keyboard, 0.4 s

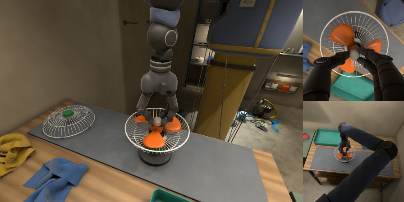R 31 305 393, 1 100 1, 98 -1 21, 20, tips 0 -22 176, 15 21 178, -15 21 178. Base. Camera 490, 2 51 86, 100 -4 0

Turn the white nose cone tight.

> w1 e42 x15
